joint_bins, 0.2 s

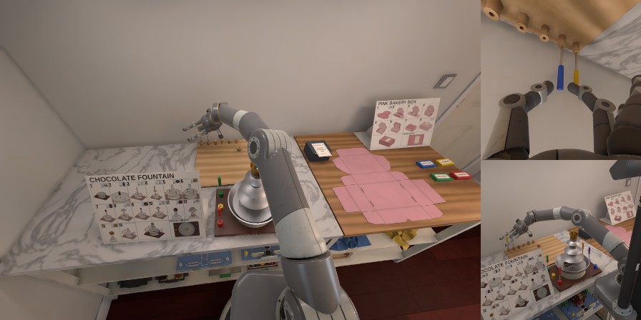R joints -13 62 22 49 -16 31 -113, 902 397 156, 56 43 -71, -60 80 1, 26, tips 0 -26 176, 30 124 157, 0 23 178, -30 125 157. Torso joints 771. Base. Camera 22 160 782, 70 3 -71, 4 -100 0

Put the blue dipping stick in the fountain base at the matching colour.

126 135 128 118 127 132 126 43 128 128 128 128 128 128 128 128 128 128 128 128 128 128 128 128
